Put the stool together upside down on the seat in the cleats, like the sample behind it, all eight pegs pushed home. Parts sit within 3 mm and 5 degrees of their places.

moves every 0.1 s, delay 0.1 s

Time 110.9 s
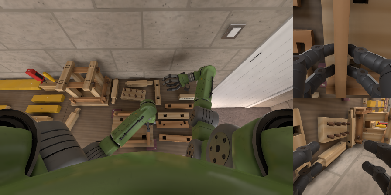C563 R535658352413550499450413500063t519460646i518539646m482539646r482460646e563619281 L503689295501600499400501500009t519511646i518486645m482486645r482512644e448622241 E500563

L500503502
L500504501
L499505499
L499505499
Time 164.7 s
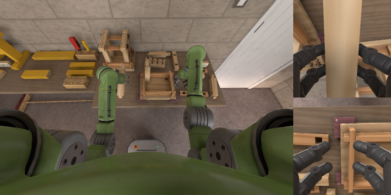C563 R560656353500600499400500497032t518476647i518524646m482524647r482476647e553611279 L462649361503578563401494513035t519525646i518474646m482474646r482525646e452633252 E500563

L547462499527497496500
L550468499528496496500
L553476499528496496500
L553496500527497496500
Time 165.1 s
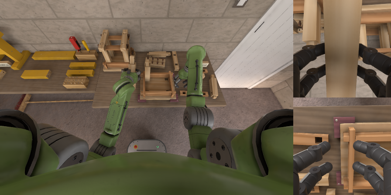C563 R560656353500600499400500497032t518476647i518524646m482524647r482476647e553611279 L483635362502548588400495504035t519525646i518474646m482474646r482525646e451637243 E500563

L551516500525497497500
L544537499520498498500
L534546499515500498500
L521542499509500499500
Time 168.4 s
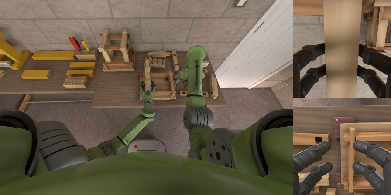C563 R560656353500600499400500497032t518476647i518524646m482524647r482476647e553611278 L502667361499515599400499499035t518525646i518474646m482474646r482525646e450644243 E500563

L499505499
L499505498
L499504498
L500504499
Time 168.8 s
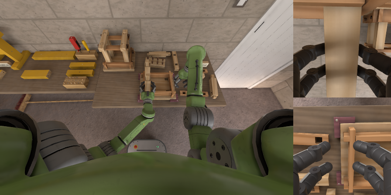C564 R560656353500600499400499497032t518476647i518524646m482524647r482476647e553611278 L502670360499515599400499499035t518525646i518474646m482474646r482525646e450645244 E500563

hold
L499502499
hold
hold
L500499499500500500500
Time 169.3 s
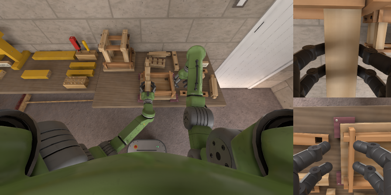C563 R560656353500600499400500497032t518476647i518524646m482524647r482476647e553611279 L502670361499514599400499499035t518525646i518474646m482474646r482525646e451645244 E500563

hold
hold
hold
hold
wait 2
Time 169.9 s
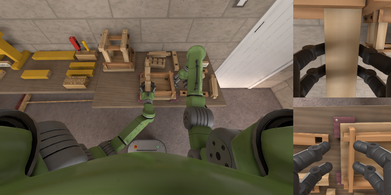C563 R560656353500600499400500497032t518476647i518524646m482524647r482476647e553611278 L502670361499514599400499499035t518525646i518474646m482474646r482525646e451645244 E500563

hold
Lt500475491i500537483m500536484r500465485
Lt500488497i500518495m500518495r500483495
Lt500501500i500500501m500500501r500500501
Li500499500m500499500r500501500
Lt500501500i500499500m500499500r500501500
Lt500501499i500499499m500499499r500501499
Lt500503499i500497499m500497499r500503499
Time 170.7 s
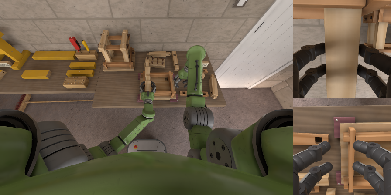C563 R560656353500600499400500497032t518476647i518524646m482524647r482476647e553611278 L502670361499514599400499499041t518528646i518471647m482471647r482528647e451645244 E500563

Lt500505500i500496500m500495500r500505500
Lm500497500r500504500
Lt500502501
Lt500502500i500498500m500499500r500502500
L499497489t500503500i500496500m500496500r500504500
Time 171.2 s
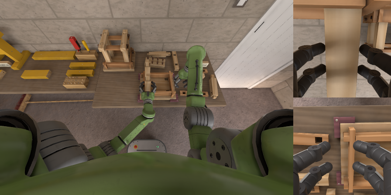C563 R560656353500600499400500497032t518476647i518524646m482524647r482476647e553611278 L502670361499514599400499499049t518533646i518467647m482468646r482532646e451645244 E500563

L499494475i500497500
L500485467499500500500
L501473469t500501500
L502458480499501500500
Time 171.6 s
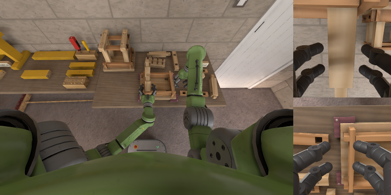C563 R560656353500600499400499497032t518476647i518524646m482524647r482476647e553611278 L502665351499516599400499499054t518535646i518465647m482464646r482536646e444644238 E500563

L504444491499502500500
L505436498498502499500
L505434499498502500500
L504435499498502500500
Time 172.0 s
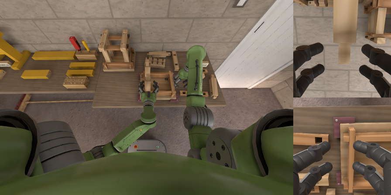C563 R560656353500600499400500497032t518476647i518524646m482524647r482476647e553611279 L504642347502519598400500502055t518536646i518465647m482464646r482536646e444641238 E500563

L504435499498502500500
L502435500498502499500
L499435502498502499500
L493436506498503499500
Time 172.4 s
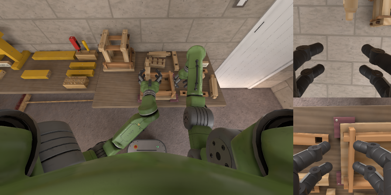C563 R560656353500600499400500497032t518476647i518524646m482524647r482476647e553611279 L505616347505522597400500505055t518536646i518465647m482464646r482536646e451638244 E500563

L487437511497503500500
L480441516496503500500
L474444520496504499500
L469450524496504499500
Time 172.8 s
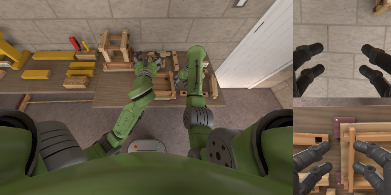C563 R560656353500600499400499497032t518476647i518524646m482524647r482476647e553611279 L499590353510527596401501510055t518536646i518465647m482464646r482536646e461630256 E500563

L464453527495504499500
L461456528495504499500
L460458528495505499500
L459461529495505499500
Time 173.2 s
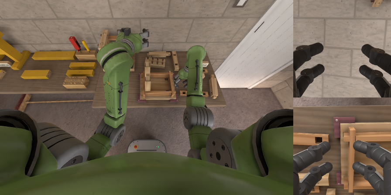C563 R560656353500600499400499497032t518476647i518524646m482524647r482476647e553611278 L484571365516533593401503516055t518536646i518465647m482464646r482536646e461615274 E500563

L456464528495505499500
L450477524495505499500e470470532
Re500500501 L444493520495505499500e464480521
L445515512495505499500
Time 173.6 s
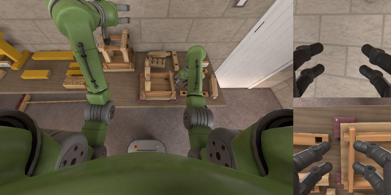C564 R560657353499600499400499497032t518476647i518524646m482524647r482476647e553611278 L465560376523540588403505523055t518536646i518465647m482464646r482536646e449602287 E500563

L450533502495505499500
L457545494496504499500
L462549490497503499500
L465552490497503499500
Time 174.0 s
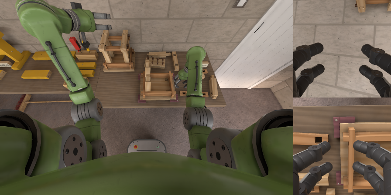C564 R560657352500600499400500497032t518476647i518524646m482524647r482476647e554612278 L445575377530546584405509529055t518536646i518465647m482464646r482536646e439610280 E500563

L466552490496503500500
L465552491496502500500
L465552491497502500500
L465550490497503499500
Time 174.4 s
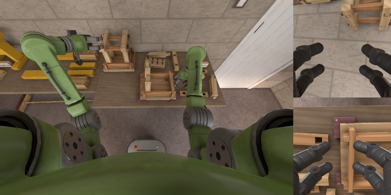C564 R560657353500600499400499497032t518476647i518524646m482524647r482476647e553612278 L430597373533550580406511533055t518536646i518465647m482464646r482536646e435619272 E500563

L466549489497503499500
L471542491497502500500
L478533493498501500500
L487519496498501500500
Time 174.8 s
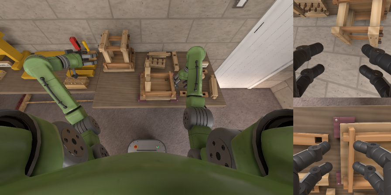C564 R560657353500600499400500497032t518476647i518524646m482524647r482476647e554612278 L417617370537552577408513536055t518536646i518465647m482464646r482536646e433624268 E500563

L496507498
hold
hold
hold
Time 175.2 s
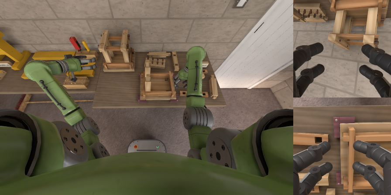C564 R560657353500600499400500497032t518476647i518524646m482524647r482476647e553612278 L415620369538553576408514536055t518536646i518465647m482464646r482536646e433624268 E500563

hold
hold
L501500499
hold
hold
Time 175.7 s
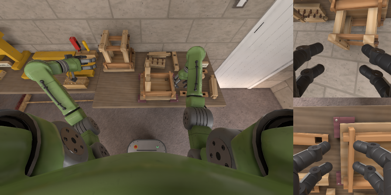C564 R560657353500600499400500497032t518476647i518524646m482524647r482476647e553612278 L415621369538553576408514536055t518536646i518465647m482464646r482536646e433624268 E500563

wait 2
B504499500
B511499500
L501499500 B519498500
B525497500
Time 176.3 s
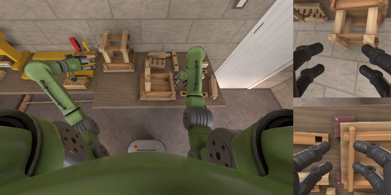C563 R560657354500600499400500497032t518476647i518524646m482524647r482476647e554612282 L415620370538553576408513536055t518536646i518465647m482464646r482536646e433624271 E500563

B532496500
B537496500
B543495500
B547494501
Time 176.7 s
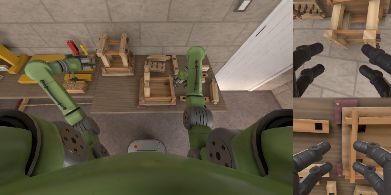C563 R560657353500600499400500497032t518476647i518524646m482524647r482476647e554612281 L415620370538553576408514536055t518536646i518465647m482464646r482536646e433624271 E500563

B551494501
B554494500
B556494500
B558493500
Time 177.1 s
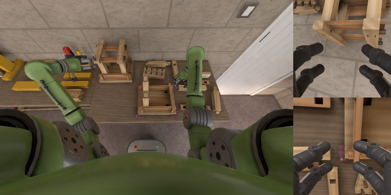C563 R560657353500600499400500497032t518476647i518524646m482524647r482476647e554612282 L415620370538553576408514536055t518536646i518465647m482464646r482536646e433624272 E500563

B558493501
B558493500
B557494500
B555494500
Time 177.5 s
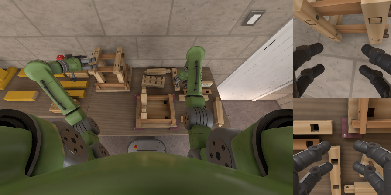C564 R560657352500600499400500497032t518476647i518524646m482524647r482476647e554612281 L415620369538553576408514536055t518536646i518465647m482464646r482536646e433624271 E500563

B552494501
B548494501
B544495500
B539495500
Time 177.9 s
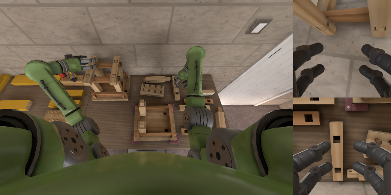C564 R560657352500600499400500497032t518476647i518524646m482524647r482476647e554612279 L415620369538553576408514536055t518536646i518465647m482464646r482536646e433624269 E500563

B534496500
B528497500
B521498500
B513498500
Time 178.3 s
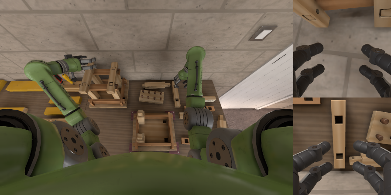C564 R560657352500600499400500497032t518476647i518524646m482524647r482476647e553612278 L415620368538554576408514536055t518536646i518465647m482464646r482536646e433624268 E500563

B506499500
hold
hold
hold
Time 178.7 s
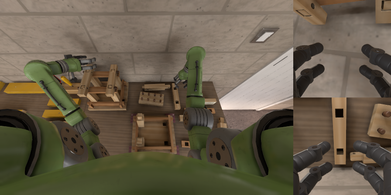C564 R560657352500600499400500497032t518476647i518524646m482524647r482476647e553612277 L415620369538553576408514536055t518536646i518465647m482464646r482536646e433624267 E500563

hold
hold
hold
hold
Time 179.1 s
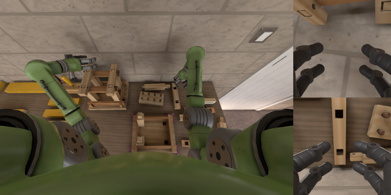C564 R560657353500600499400500497032t518476647i518524646m482524647r482476647e553612278 L415621369538553576408514536055t518536646i518465647m482464646r482536646e433624268 E500563

hold
R497501500499505501500r500499500
R493505504498510502500t500494499i500506500m500506500r500493500
R488509508497515502500t500488499i500512500m500512500r500488500
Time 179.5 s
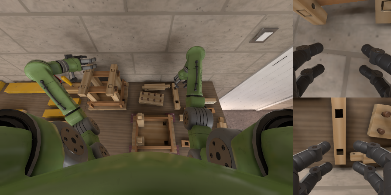C563 R559658353499600498400499502033t518476647i518524646m482524647r482476647e553611280 L415620369538553576408514536055t518536646i518465647m482464646r482536646e433624268 E500563

R485511511497520503500t500488500i500512500m500512500r500488500
R482513513496524504500
R480514513496527505500
R479515513496528505500
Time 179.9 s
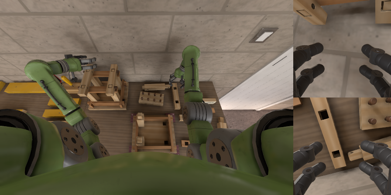C564 R552663358493600493405495532057t518463647i518536646m482536647r482464647e552609286 L415620369538553576408514536055t518536646i518465647m482464646r482536646e433624268 E500563

R479514513496528505500
R479514514496528505500
R479515514496528505500
R479515514495528505500
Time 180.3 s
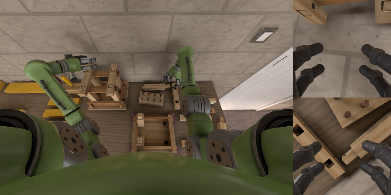C564 R543670364483598491427493568058t518463647i518537646m482537647r482463647e551607293 L415620369538553576408514536055t518536646i518465647m482464646r482536646e433624268 E500563

R480515514495529505500
R480515513496529505500
R479516513496528505500
R480518512496527504500
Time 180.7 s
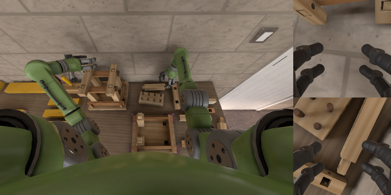C564 R534676370473596493461496592058t518463647i518537646m482537647r482463647e550606298 L415620369538553576408514536055t518536646i518465647m482464646r482536646e433624268 E500563

R482520511497525504500
R487523508498518503500
R492522505499511502500
R497514501500505501500
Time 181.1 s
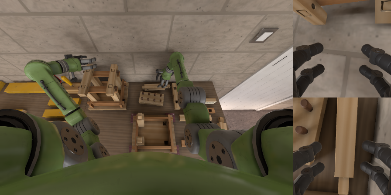C564 R526685375467594497492500600058t518463647i518537646m482537647r482463647e549608302 L415620369538553576408514536055t518536646i518465647m482464646r482536646e433624268 E500563

R500505499
hold
hold
R500499499
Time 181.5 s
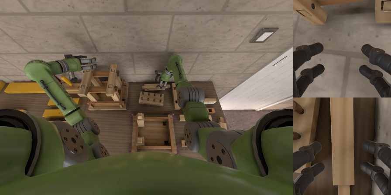C564 R526688375466594498494500600058t518463647i518537646m482537647r482463647e549608302 L415620369538553576408514536055t518536646i518465647m482464646r482536646e433624268 E500563

hold
R500504499
R500513500
R500520500500501501500
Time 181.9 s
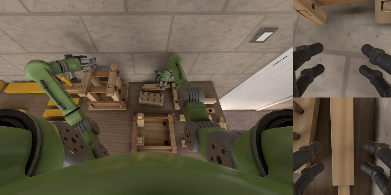C564 R526690376466594498494500600058t518463647i518537646m482537647r482463647e549609303 L415620369538553576408514536055t518536646i518465647m482464646r482536646e433624268 E500563

R500522499
R501520499t500501500i500499500m500499500r500501500e500509505 Le500499501
R501516499t500508498i500489498m500489498r500511498
R501510498t500503500i500498500m500498500r500502500
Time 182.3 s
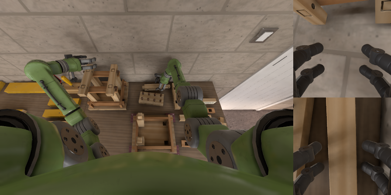C564 R526698376465594498495500600057t518463647i518536646m482536647r482464647e549612305 L415620369538553576408514536055t518536646i518465647m482464646r482536646e433623268 E500563

Rt500506500i500495500m500495500r500506500
Rt500509501i500493501m500492501r500508501
R500500499t500506499i500492499m500491499r500509499
Rt500516495i500475493m500475492r500525492
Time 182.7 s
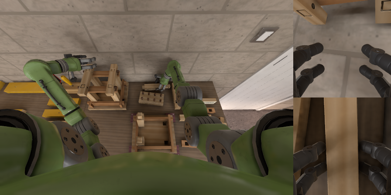C564 R526700376465594498495500600040t518473647i518528646m482528647r482472647e549612305 L415620369538553576408514536055t518536646i518465647m482464646r482536646e433623268 E500563

Rt500526489i500463484m500463483r500537483
R501492499t500528488i500461481m500460480r500540480
R501480499i500462482m500461482e500498495
R499467498501498499500r500539481e499498490
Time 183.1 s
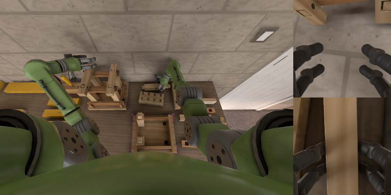C564 R526698376466594498495500600035t518474646i518526646m482526646r482475646e549612303 L415620369538553576408514536055t518536646i518465647m482464646r482536646e433623267 E500563

R497457497503496497500e496496486 L501499498e499502503
R493451495508493493500
R488447494513488488500
R484446492516485485500
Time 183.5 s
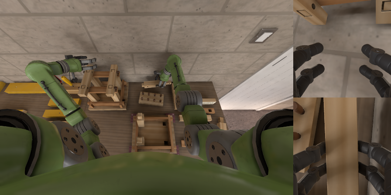C564 R524682375473596504488492599035t518474646i518526646m482526646r482475646e546612293 L415621369538553576408514536055t518536646i518465647m482464646r482536646e433625268 E500563

R483446492517483484500
R483447491517483484500
R484448492517483484500
R485451493516484484500
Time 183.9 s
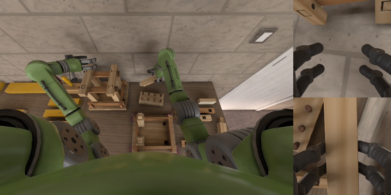C564 R517660372492597524461475588035t518474646i518526646m482526646r482475646e540612282 L415621369538553576408514536055t518536646i518465647m482464646r482536646e433625268 E500563

R487456493514486485500
R489462494512488488500
R491469494510490491500
R494476495508492493500
